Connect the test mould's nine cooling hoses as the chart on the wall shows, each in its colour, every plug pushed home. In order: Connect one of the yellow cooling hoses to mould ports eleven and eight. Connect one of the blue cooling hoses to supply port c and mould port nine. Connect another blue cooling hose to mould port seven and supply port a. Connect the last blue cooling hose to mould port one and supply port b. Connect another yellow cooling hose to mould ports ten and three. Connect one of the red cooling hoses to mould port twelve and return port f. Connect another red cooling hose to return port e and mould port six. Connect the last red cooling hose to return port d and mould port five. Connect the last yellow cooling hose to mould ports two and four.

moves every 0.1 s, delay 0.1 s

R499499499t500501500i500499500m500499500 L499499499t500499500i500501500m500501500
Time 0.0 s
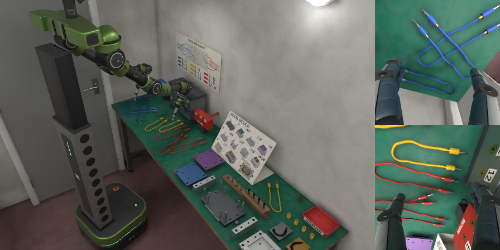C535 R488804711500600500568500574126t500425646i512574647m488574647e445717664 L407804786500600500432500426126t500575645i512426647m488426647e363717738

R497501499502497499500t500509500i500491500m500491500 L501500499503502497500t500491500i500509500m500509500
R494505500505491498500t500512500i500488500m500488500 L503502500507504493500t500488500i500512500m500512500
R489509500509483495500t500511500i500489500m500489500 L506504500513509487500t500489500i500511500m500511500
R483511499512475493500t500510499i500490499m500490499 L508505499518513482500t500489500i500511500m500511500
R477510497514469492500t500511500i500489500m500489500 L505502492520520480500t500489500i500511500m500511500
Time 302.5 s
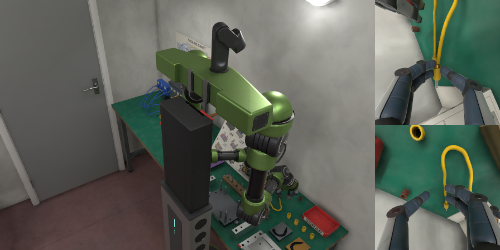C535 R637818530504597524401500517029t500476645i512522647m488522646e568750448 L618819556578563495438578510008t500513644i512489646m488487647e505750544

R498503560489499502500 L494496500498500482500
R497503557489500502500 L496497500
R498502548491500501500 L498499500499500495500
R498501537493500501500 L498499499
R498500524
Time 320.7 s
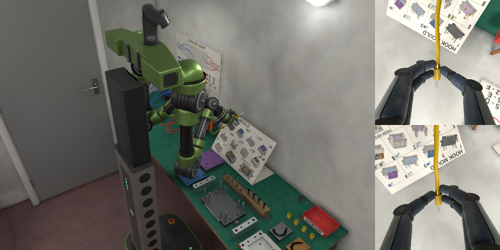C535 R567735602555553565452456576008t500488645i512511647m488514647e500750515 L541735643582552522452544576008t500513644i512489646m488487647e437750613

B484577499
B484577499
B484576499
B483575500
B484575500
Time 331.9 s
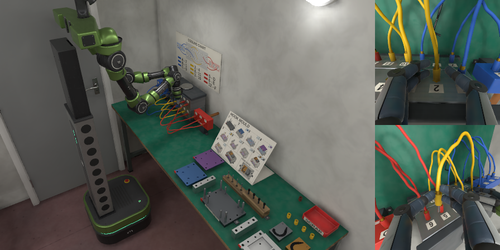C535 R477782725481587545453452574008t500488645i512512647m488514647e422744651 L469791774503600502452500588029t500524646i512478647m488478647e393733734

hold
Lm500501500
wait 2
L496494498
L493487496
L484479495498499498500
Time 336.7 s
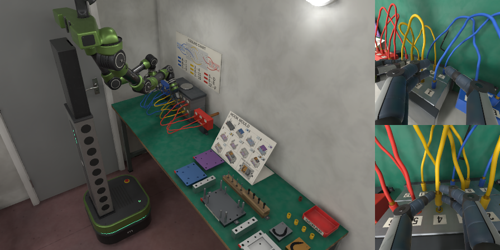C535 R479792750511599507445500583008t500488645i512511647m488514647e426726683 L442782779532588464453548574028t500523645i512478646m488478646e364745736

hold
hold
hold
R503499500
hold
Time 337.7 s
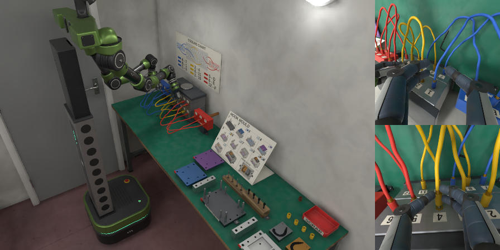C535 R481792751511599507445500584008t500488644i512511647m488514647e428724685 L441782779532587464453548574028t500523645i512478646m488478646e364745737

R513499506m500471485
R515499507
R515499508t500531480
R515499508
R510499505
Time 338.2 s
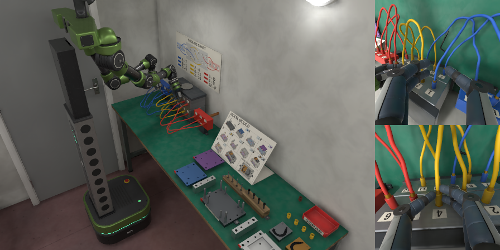C535 R483792752510599506445500584007t500489644i512512647m488514647e430720688 L441782779532587464453548574028t500523645i512478646m488478646e364745737

hold
hold
hold
hold
R505499502
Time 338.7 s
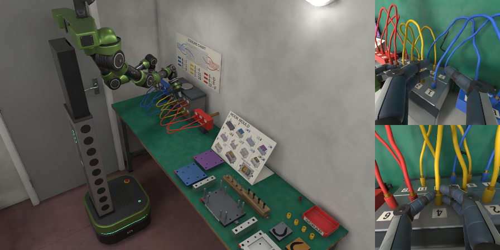C535 R484792752510599506445500584007t500489644i512512647m488514647e431718689 L441782779532587464453548574028t500523645i512478646m488478646e364745737

R502499499
R499499498
R497499496
R497499496
hold
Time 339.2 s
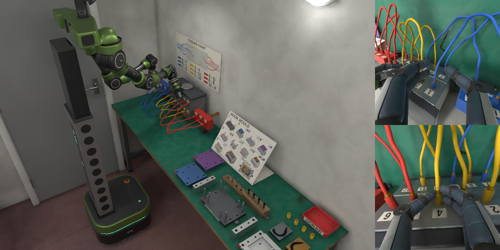C535 R483792752511599507445500584007t500489644i512512647m488514647e430721687 L442782779532588464453548574028t500523645i512478646m488478646e364745737

hold
hold
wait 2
R499499498500500500500
hold
hold
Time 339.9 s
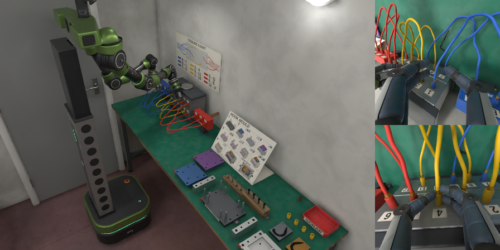C535 R483792752511599507445500584007t500489644i512512647m488514647e429722686 L442782779532588464453548574028t500523645i512478646m488478646e364746736

hold
Rm500471485
Rt500525486i500479489m500477489
Rt500507496i500494496m500492496
Rt500491501i500507499m500505499
Rt500488502i500510500m500508500
Rt500487502i500511500m500508500
Rt500493501i500506500m500505500
Rt500498500i500502500m500501500
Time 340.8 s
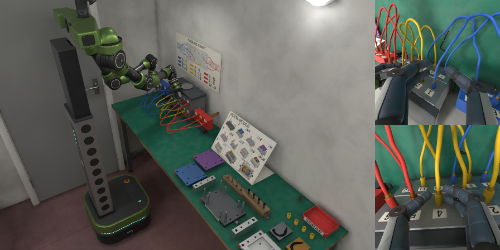C535 R483792752511599507445500584025t500478645i512520646m488521647e429722686 L442782779532588464453548574028t500523645i512478646m488478646e364746736

Rt500501500
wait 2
L498499496502500501500
R499498498 L495500493504500502500
R496492495 L492500490506500504500
R491485491 L490501487508500505500
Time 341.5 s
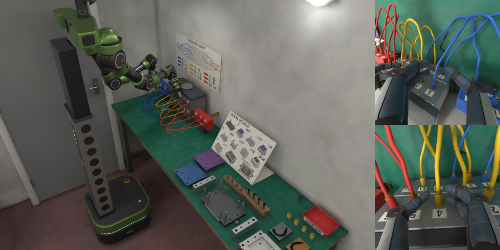C535 R483792752511599507445500584028t500477645i512522646m488522646e429722686 L441782779531588465453547575028t500523645i512478646m488478646e364746736

R487479480501501501500 L488500485510500506500
R485476468503501503500 L486501482512500507500
R487482453505501505500 L485501481513500508500
R490490441507500506500 L485501481513500508500
R494498432508500507500 L487501483512500508500
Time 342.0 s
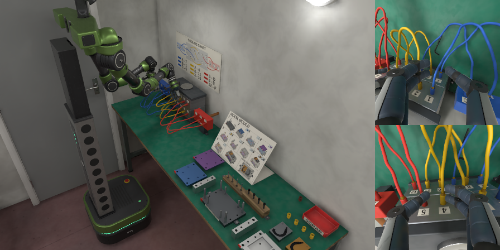C535 R479785745509599510446497584028t500477645i512522646m488522646e425731677 L437783774524594477449533580028t500523645i512478646m488478646e360747731

R495502429508500508500 L489501485511500507500
R496504428508500509500 L491501488509500505500
R496504428509500509500 L492501491506500504500
R496504431509500508500 L494501494504500502500
R496503436508500507500
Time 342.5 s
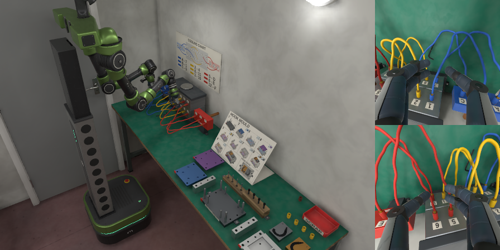C535 R477785719499598520447482583028t500477645i512522646m488522646e419744653 L432784769516598490447517583028t500523645i512478646m488478646e356749726

R496503447506500506500
R497502459505500504500
R498501474503500503500
hold
R499500494
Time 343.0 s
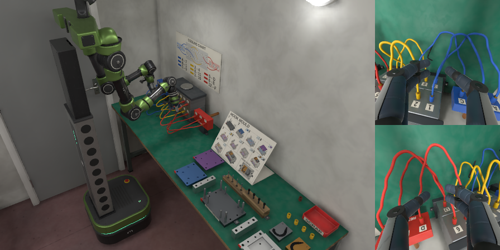C535 R476787700492595529449471581028t500477645i512522646m488522646e412748639 L432784768515598492447515584028t500523645i512478646m488478646e356749726

hold
hold
hold
L499499499
hold
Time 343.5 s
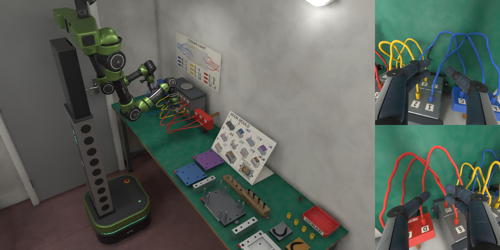C535 R476787699491595529449470581028t500477645i512522646m488522646e412749638 L432784768515598492447515583028t500523645i512478646m488478646e356749726

hold
R499499500
hold
hold
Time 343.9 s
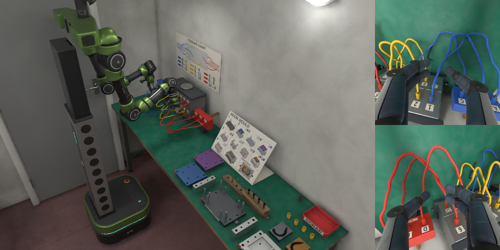C535 R476787699491595529449470581028t500477645i512522646m488522646e412749638 L432784768515598492447515583028t500523645i512478646m488478646e356749726

hold
R499500500
done
